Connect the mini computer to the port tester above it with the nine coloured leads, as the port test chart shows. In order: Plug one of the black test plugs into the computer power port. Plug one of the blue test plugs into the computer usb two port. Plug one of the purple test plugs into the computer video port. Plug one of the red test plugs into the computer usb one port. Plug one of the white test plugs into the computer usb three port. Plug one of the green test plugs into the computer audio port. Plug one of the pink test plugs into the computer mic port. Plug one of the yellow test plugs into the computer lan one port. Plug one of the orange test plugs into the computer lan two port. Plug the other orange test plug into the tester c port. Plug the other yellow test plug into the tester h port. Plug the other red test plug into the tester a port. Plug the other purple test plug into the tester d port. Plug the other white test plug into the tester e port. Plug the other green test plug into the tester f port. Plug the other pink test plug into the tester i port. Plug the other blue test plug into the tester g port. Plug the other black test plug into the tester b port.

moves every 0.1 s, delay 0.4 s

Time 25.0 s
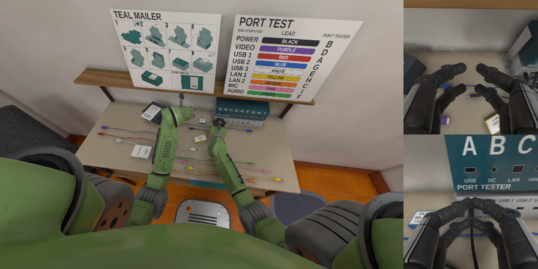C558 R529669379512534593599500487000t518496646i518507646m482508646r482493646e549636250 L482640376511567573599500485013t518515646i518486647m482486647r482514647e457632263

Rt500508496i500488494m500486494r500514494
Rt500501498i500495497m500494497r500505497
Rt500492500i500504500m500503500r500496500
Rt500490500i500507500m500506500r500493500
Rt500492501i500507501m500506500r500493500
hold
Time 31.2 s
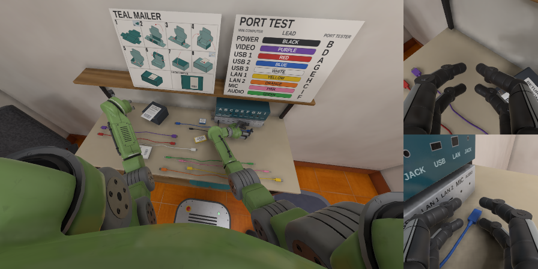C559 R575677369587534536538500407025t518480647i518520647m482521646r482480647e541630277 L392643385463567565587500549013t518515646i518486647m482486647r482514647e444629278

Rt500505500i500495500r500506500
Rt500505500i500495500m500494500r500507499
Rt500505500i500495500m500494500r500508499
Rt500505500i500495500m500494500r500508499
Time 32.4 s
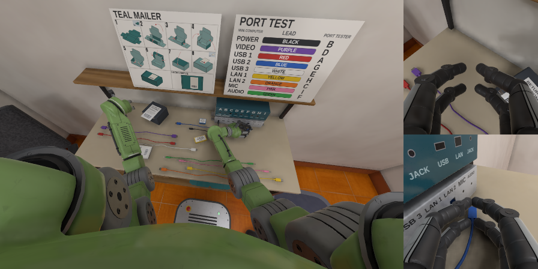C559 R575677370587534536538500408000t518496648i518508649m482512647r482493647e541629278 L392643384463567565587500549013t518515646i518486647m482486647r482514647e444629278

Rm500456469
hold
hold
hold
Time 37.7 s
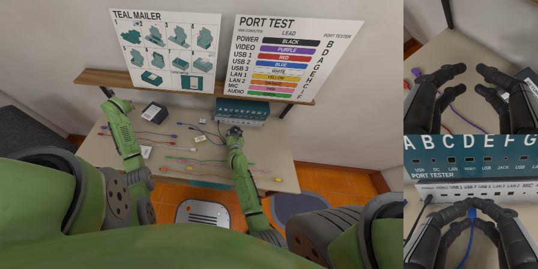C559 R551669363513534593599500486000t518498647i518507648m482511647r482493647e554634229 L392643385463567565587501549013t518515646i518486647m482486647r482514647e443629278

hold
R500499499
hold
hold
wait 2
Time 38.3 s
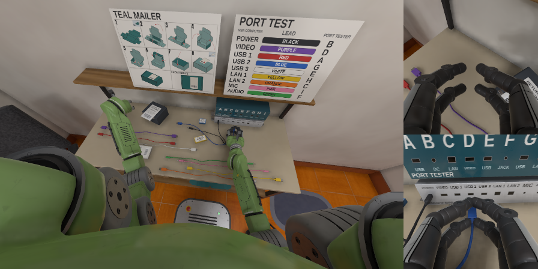C559 R551669363513534593599500487000t518498647i518507648m482511647r482493647e554634229 L392643385463567565587500549013t518515646i518486647m482486647r482514647e443629278

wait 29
R500500508
R500500516499500500500
R500499517
R501499513
R501500509
R501499506
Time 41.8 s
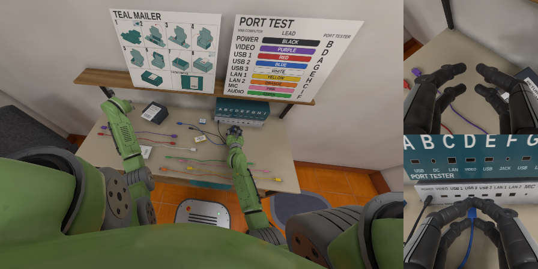C559 R551669365513534593599500487000t518498647i518507648m482511647r482493647e554635231 L392643385463567565587500549013t518515646i518486647m482486647r482514647e443629279

R501499503
R502499501
R503500501
R504499501
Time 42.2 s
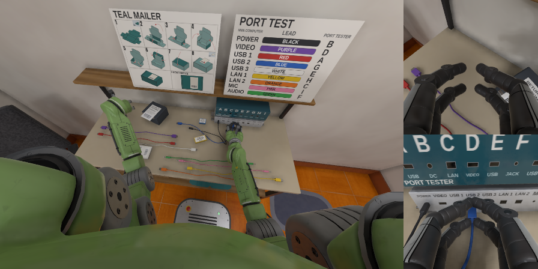C559 R551669371513535593599500487000t518498647i518507648m482511647r482493647e553635237 L392643385463567565587500549013t518515646i518486647m482486647r482514647e443629278

R503499501
R501499502
R501498505
R501498508
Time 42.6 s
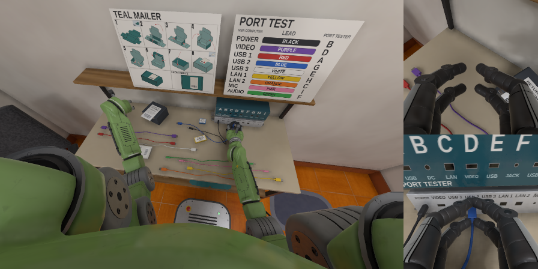C559 R552669372513535593599500487000t518498647i518507648m482511647r482493647e553635238 L392643385463567565587500549013t518515646i518486647m482486647r482514647e443629278

R501498510
R501498511
R501497510
hold
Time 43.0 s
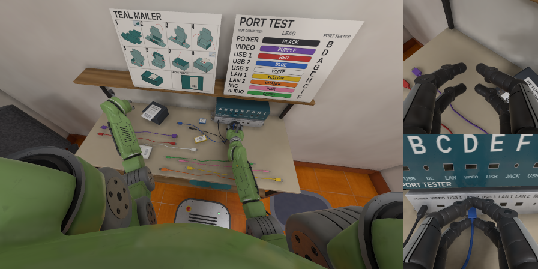C558 R552669373513535593599500487000t518498647i518507648m482511647r482493647e553634239 L392643385463567565587500549013t518515646i518486647m482486647r482514647e444629279

R500498502
R500498499
R500499499
hold
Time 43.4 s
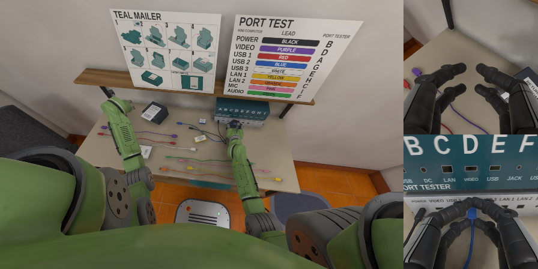C558 R552670375513536593599500486000t518498647i518507648m482511647r482493647e552634242 L392643385463567565587500549013t518515646i518486647m482486647r482514647e443629279

hold
hold
hold
hold
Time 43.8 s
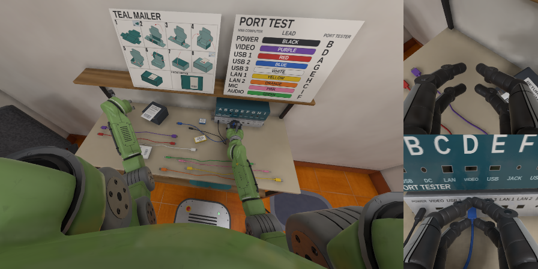C559 R552670374513535593599500486000t518498647i518507648m482511647r482493647e552634240 L392643385463567565587501549013t518515646i518486647m482486647r482514647e443629278

hold
hold
hold
hold
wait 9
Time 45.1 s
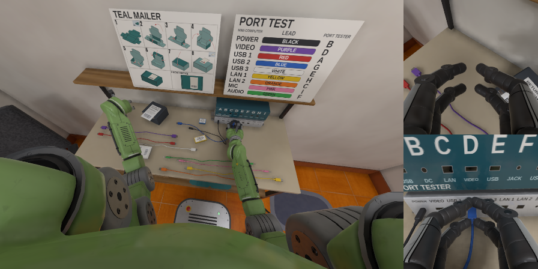C559 R552669374513535593599500486000t518498647i518507648m482511647r482493647e552634240 L392643385463567565587500549013t518515646i518486647m482486647r482514647e443629278

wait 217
Ri500457466m500457469
Rt500521485i500466476m500466478r500533477
Rt500503495i500488491m500485492r500512492
Rt500489499i500505498m500501498r500495498
Rt500489500i500508499m500504499r500492499
Ri500508501r500491500
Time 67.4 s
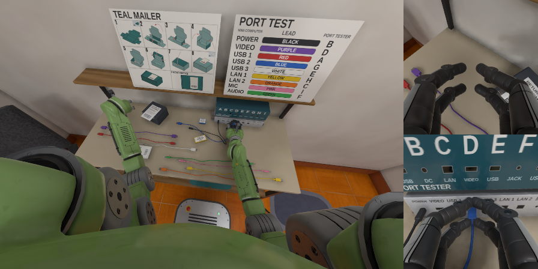C559 R552669374513535593599500486000t518498647i518507648m482511647r482493647e552634240 L392643385463567565587500549013t518515646i518486647m482486647r482514647e443629278

Rr500494501
Rr500499501
hold
Rr500501500
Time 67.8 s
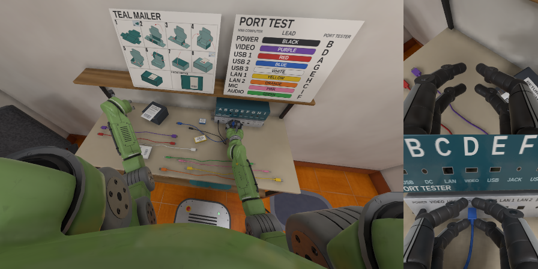C559 R552669374513535593599500486007t518487646i518511646m482513646r482488646e552634240 L392643385463567565587500549013t518515646i518486647m482486647r482514647e443629278

R500499498m500499500 L503499499
R500495494 L513499501500502500500
R499489489 L525498504500505500500
R498480483 L538498506500508500500
R499473477 L548499506500510500500
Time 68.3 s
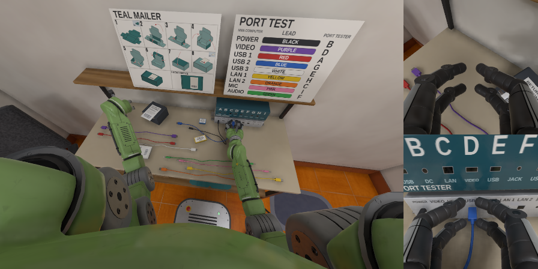C559 R552669374513535593599500487013t518485646i518514646m482515646r482485647e552634240 L392643385463567565587500549013t518515646i518486647m482486647r482514647e443629278

R501471477500501500500 L552499505500511499500
R504471480499502500500 L553498504501511499500
R510468483497504500500 L553499501501511500500
R516464483495506500500 L552499499500511500500
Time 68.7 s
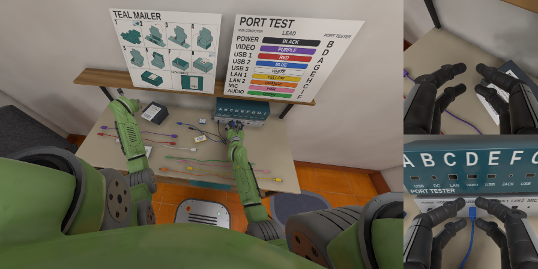C559 R551663369513535593599500487013t518485646i518514646m482514646r482486647e553633236 L405643387469567567591501541013t518515646i518486647m482486647r482514647e446630277

R516463480494506500500 L552499497500512499500
R512466478494505501500e501490490 L553499494500512499500
R507473480495503502500e500497493 L552499491500512500500
R504481485496501502500e500502496 L552500489500512500500e504501495
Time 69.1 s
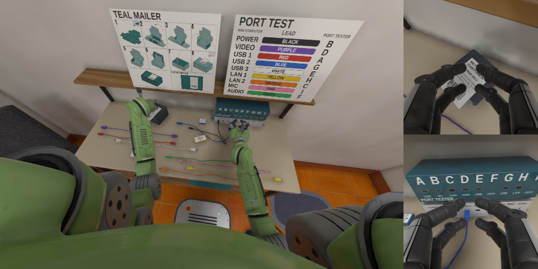C559 R554649360517538591598499482013t518485646i518514646m482514646r482486647e554628227 L429643389480567572597500526013t518515646i518486647m482486647r482514647e451631274

R502490492e500502499 L551499488500512499500e505499487
L550500485500511499500e504499486
L546500483500511499500e503501487
L541500483500511499500e502502489
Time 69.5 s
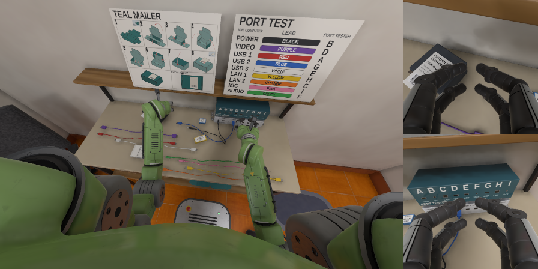C559 R558636352520545587597500477013t518485646i518514646m482514646r482486647e555624223 L452642386493567574600501508013t518515646i518486647m482486647r482514647e455631270

R500499499 L532499487500508499500e501501492
L521499490500506499500e501500495
R500499499 L511499494e500500497
Le500500499
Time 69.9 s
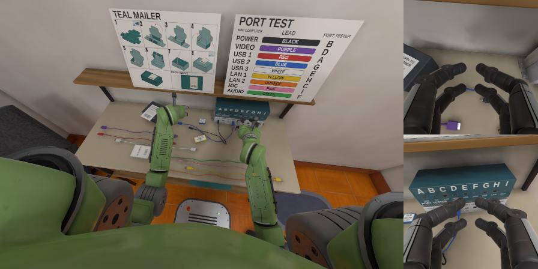C559 R558635351520547586597500477013t518485646i518514646m482514646r482486647e554624222 L474643379506567574600500492013t518515646i518486647m482486647r482514647e456632264

hold
hold
hold
hold
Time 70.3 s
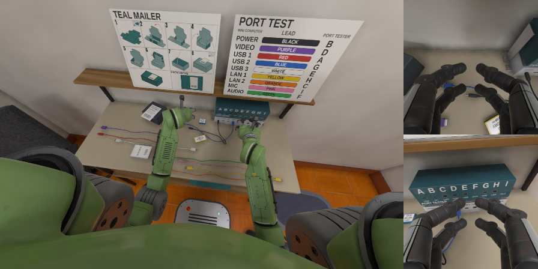C559 R558635351520547586597500477013t518485646i518514646m482514646r482486647e554624222 L482643376512567574599500485013t518515646i518486647m482486647r482514647e457632262

L499499499
hold
L499500499
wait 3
B500504502
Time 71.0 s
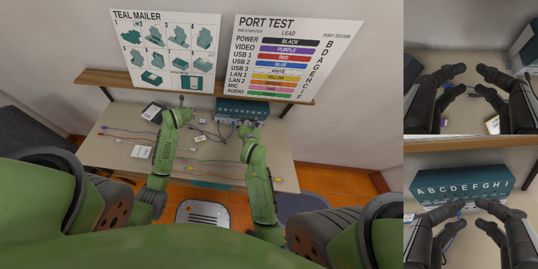C559 R559635351520547586597500477013t518485646i518514646m482514646r482486647e554624222 L482643376512567573599499485013t518515646i518486647m482486647r482514647e457632262

B501512505
B502521508
B502529511
R494498500 B502536515
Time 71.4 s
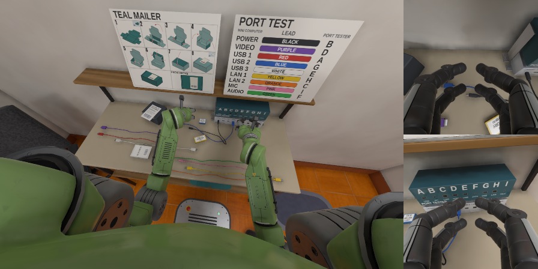C559 R558635351520547586597500477013t518485646i518514646m482514646r482486647e554624222 L481643376512567573599499485013t518515646i518486647m482486647r482514647e457632262

B502543518
B502549520
B502554521
L499499499 B503558523
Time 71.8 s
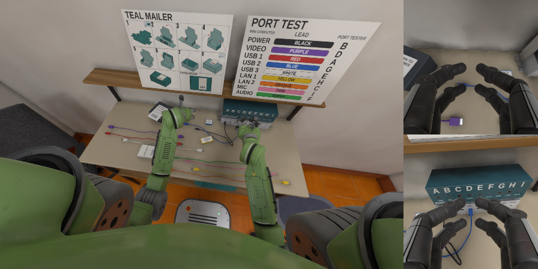C559 R558635351520547586597500477013t518485646i518514646m482514646r482486647e555624222 L481643376512567573599500485013t518515646i518486647m482486647r482514647e458632262

B503562525
B503564526
B503565527
B503564527
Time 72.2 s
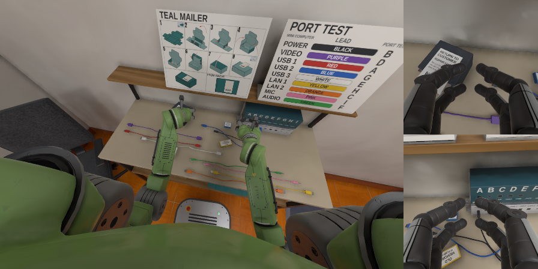C559 R558635350520547586597500477013t518485646i518514646m482514646r482486647e557624221 L481643376512567573599500485013t518515646i518486647m482486647r482514647e460632262

B503563526
B503561524
B502558523
R501500499 B502553522
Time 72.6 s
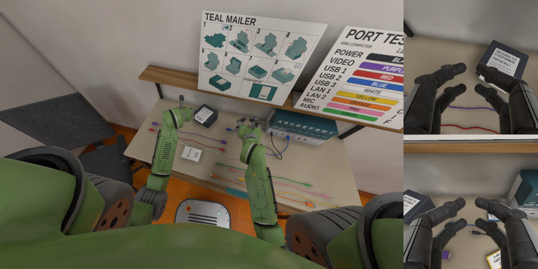C559 R558635350520547586597500477013t518485646i518514646m482514646r482486647e558624220 L482643376512567573599499485013t518515646i518486647m482486647r482514647e461632261

R501500499500500500500 B503547519
B503541516
R503500499 B502535514
B501527511
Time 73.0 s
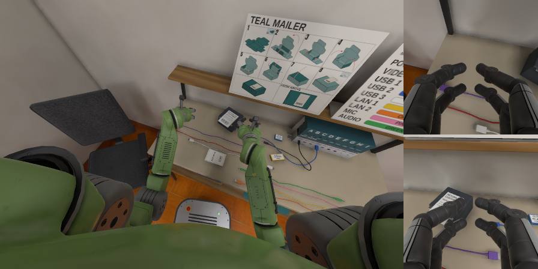C559 R559635350520547586597500477013t518485646i518514646m482514646r482486647e555624222 L482643376512567573599499485013t518515646i518486647m482486647r482514647e457632262

B501518508
B501510504
hold
R503500499
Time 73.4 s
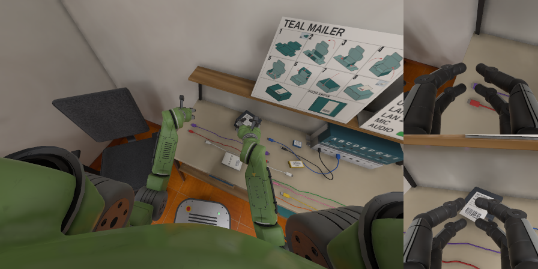C559 R559635350521547586597500477013t518485646i518514646m482514646r482486647e555624222 L482643376512567573599499485013t518515646i518486647m482486647r482514647e458632262

hold
hold
hold
hold
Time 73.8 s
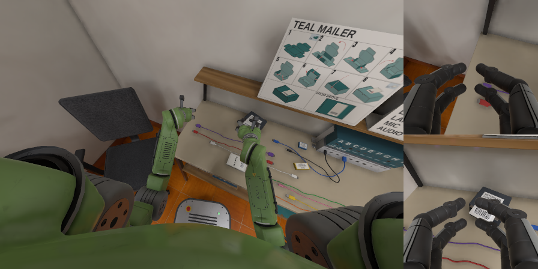C559 R559635350521547586597500477013t518485646i518514646m482514646r482486647e555624222 L482643376512567573599499485013t518515646i518486647m482486647r482514647e458632262

hold
hold
hold
R504501497500504500500
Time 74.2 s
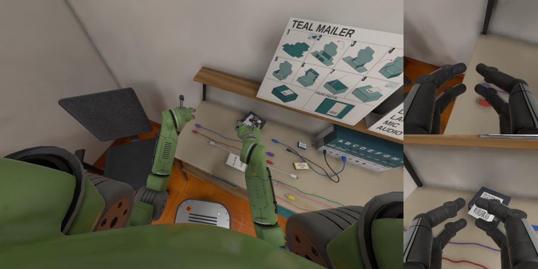C559 R558635350520547586597500477013t518485646i518514646m482514646r482486647e554624222 L481643376512567573599499485013t518515646i518486647m482486647r482514647e457632262

R507503496501509499500e502509504 Le500499500
R510506494501514499500
R513507493500517499500
R515507493500519498500
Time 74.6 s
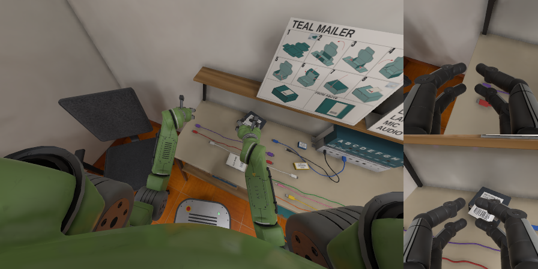C559 R559635350521547586597500476013t518485646i518514646m482514646r482486647e554624222 L481643376512567573599499485013t518515646i518486647m482486647r482514647e457632262

R515508493501520498500
R514508493501519498500
R515507493501519498500
R515507493501520499500
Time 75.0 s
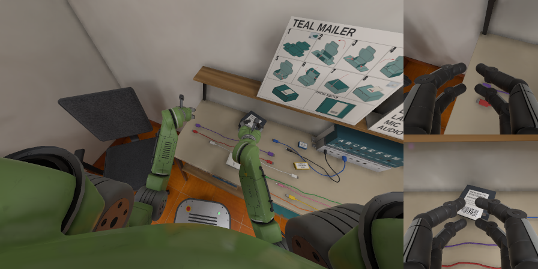C559 R564637348540546579590499456013t518485646i518514646m482514646r482486647e556627224 L482642376512567573599499485013t518515646i518486647m482486647r482514647e457631262

R515508493501520499500
R515508493500519498500
R515508493500519498500
R515508493501519499500
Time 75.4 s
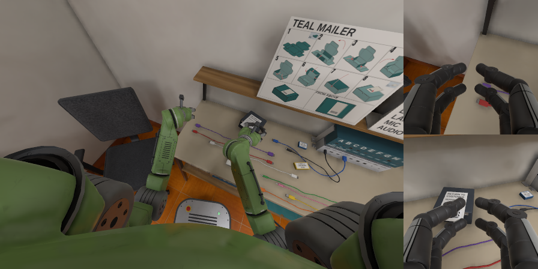C559 R572640345562543565573498432013t518485646i518514646m482514646r482486647e555628230 L481642376512567573599499485013t518515646i518486647m482486647r482514647e457631262

R516507493501519499500
R516507493500519498500
R516508493500519498500
R516508494501519499500
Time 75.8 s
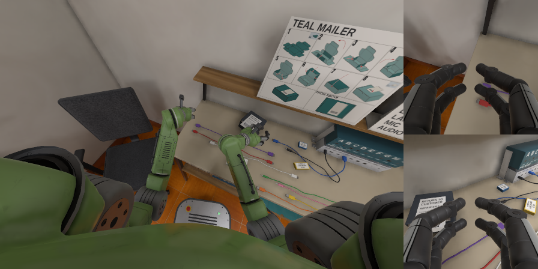C559 R579644341579541545551497414013t518485646i518514646m482514646r482486647e552629239 L482642376512567573599499485013t518515646i518486647m482486647r482514647e457631262

R516508494501519499500
R516507494501519499500
R516507494500519499500
R516507493500519499500
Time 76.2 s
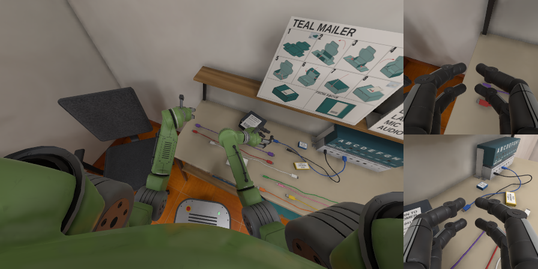C559 R587648338590538521524497403013t518485646i518514646m482514646r482486647e550629249 L482642376512567573599499485013t518515646i518486647m482486647r482514647e457631262

R516507493501518499500
R515507494501517499500
R514506495501516499500
R511505496501512499500
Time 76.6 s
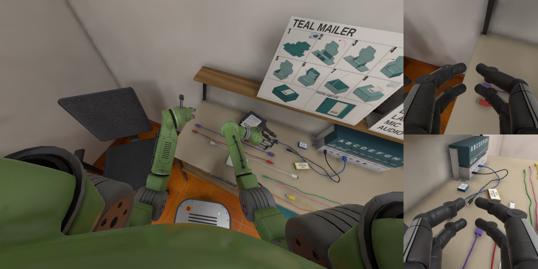C559 R594651335593536494495498400013t518485646i518514646m482514646r482486647e548628260 L482642376512567573599499485013t518515646i518486647m482486647r482514647e457631262

R508503496500508500500
R504501497500504500500
hold
hold
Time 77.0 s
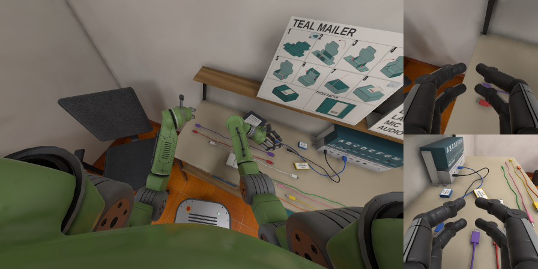C559 R600654332589535472470500405013t518485646i518514646m482514646r482486647e549625272 L481642376512567573599499485013t518515646i518486647m482486647r482514647e457631261

R497510499500500500500
R493521499
R491529500
R491533500501501500500
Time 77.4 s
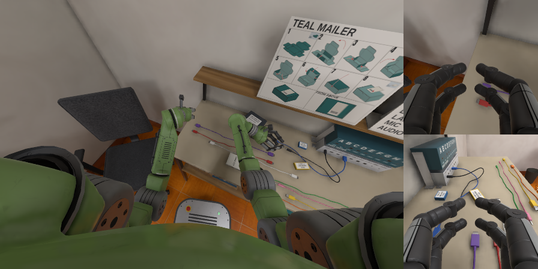C559 R602655331588534467465500406013t518485646i518514646m482514646r482486647e550623275 L481642376512567573599499485013t518515646i518486647m482486647r482514647e457631261

R494530499
R496522499
R498515499
R500510499
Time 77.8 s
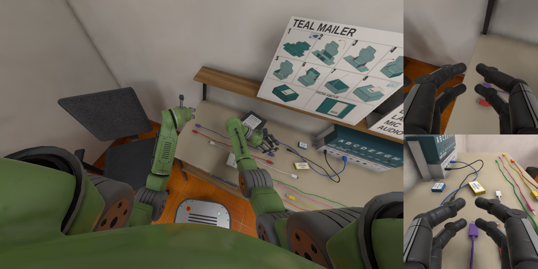C559 R599665331588534466464500407013t518485646i518514646m482514646r482486647e550625277 L481642376512567573599499485013t518515646i518486647m482486647r482514647e457631261

R501506499
R502503498
R502502498
hold
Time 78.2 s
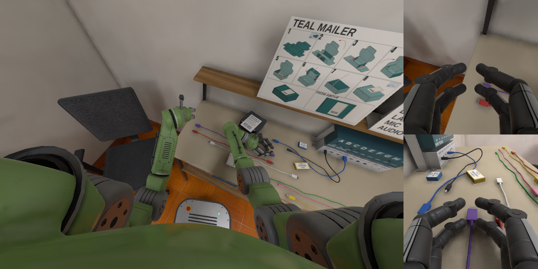C559 R597675331588534466464500407013t518485646i518514646m482514646r482486647e549627280 L481642376512567573599499485013t518515646i518486647m482486647r482514647e457631261

hold
Rt500504500i500496500m500496500r500505500
hold
Rt500504500i500495500
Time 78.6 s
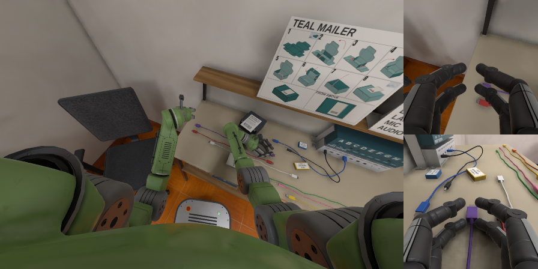C559 R598676331588534466464501407013t518485646i518514646m482514646r482486646e549628280 L482642376512567573599499485013t518515646i518486647m482486647r482514647e457631261

Rt500504500i500495500m500495500r500505500
Rt500504500i500495500m500495500r500505500
Rt500504500i500495500m500499500r500500499
Rt500504500r500500499
Rt500506497i500490495m500487494r500513494
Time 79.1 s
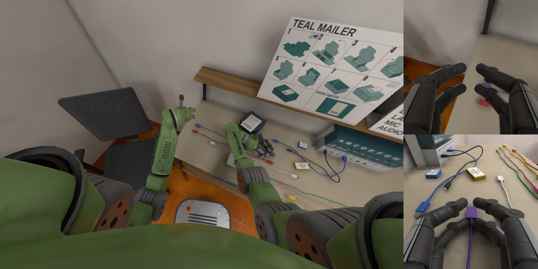C559 R598676331588534466464501407006t518489646i518511646m482513647r482489647e549628280 L482642376512567573599499485013t518515646i518486647m482486647r482514647e457631262

Rt500515491i500476486m500472486r500527486
Rt500510494i500484491m500479491r500520491
Rt500502498i500495497m500489496r500510496
Rt500499500i500498499m500492497r500508497
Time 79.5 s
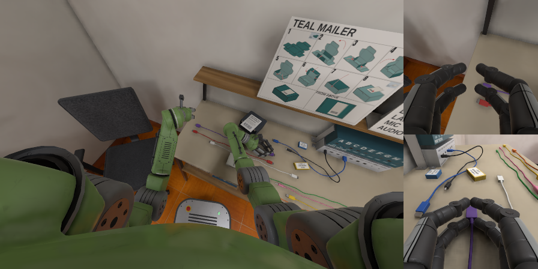C559 R598676331588534466464501407000t518493647i518507647m482512647r482490647e549628280 L482642376512567573599499485013t518515646i518486647m482486647r482514647e457631262

hold
Ri500498499
hold
hold
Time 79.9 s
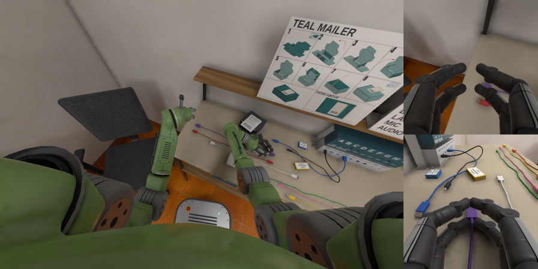C559 R598676331588534466464501407000t518493645i518505646m482512647r482490647e549628280 L482642376512567573599499485013t518515646i518486647m482486647r482514647e457631262

R502488498
R504475498499499499500t500502499
R513470497499498498500i500497499
R524472496498498496500
R536478495497496493500e510500490
R545484494497495491500
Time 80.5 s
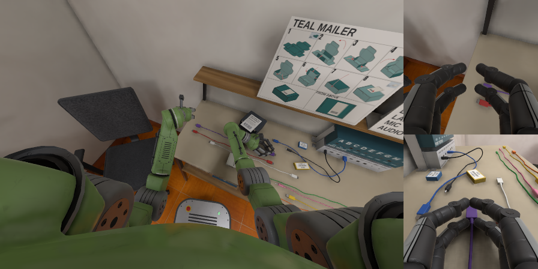C559 R598672331588534466464500407000t518492646i518506646m482512647r482490647e549628279 L482642376512567573599499485013t518515646i518486647m482486647r482514647e457631261

R550487494497494491500
R551488493496494491500
R551488493496493491500
R551488493497492492500
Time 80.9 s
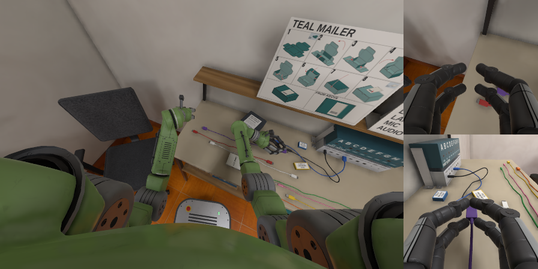C559 R611662329592527470469499405000t518492646i518506646m482512647r482490647e552628274 L482643376512567573599499485013t518515646i518486647m482486647r482514647e457632261

R551490491497490493500
R551492490497488493500
R552495489497487494500
R552496488497485495500
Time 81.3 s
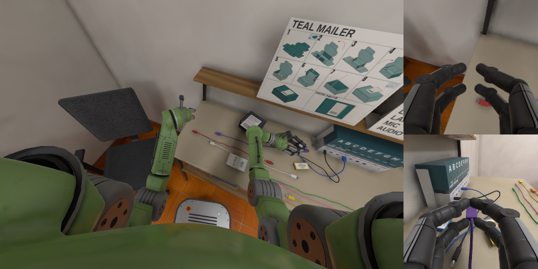C559 R634657327596514477477497403000t518492646i518506646m482512647r482490647e557631268 L481643376512567573599499485013t518515646i518486647m482486647r482514647e457631261

R550498488497483497500
R546501488498481498500
R539503488499480500500
R531506489499480502500
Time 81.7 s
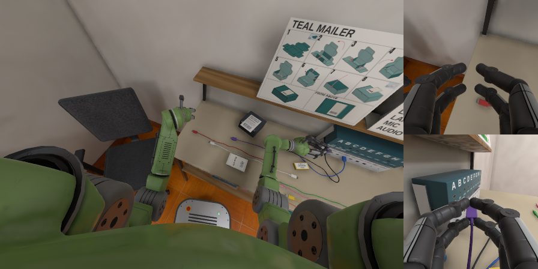C559 R657653323600504493493494400000t518492646i518506646m482512647r482490647e562633261 L481643376512567573599499485013t518515646i518486647m482486647r482514647e457631261

R524506490499481503500
R519506491500481504500
R513506492500481505500
R508505493500481506500
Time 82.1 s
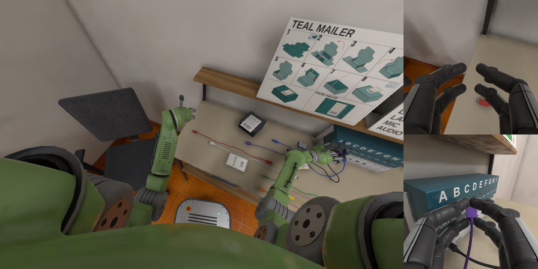C559 R676654319598503520520491402000t518492646i518506646m482512647r482490647e563635253 L481643376512567573599499485013t518515646i518486647m482486647r482514647e456631261

R504504493500481506500
R501503492500482506500
R498503491498482506500
R496502491497482506500
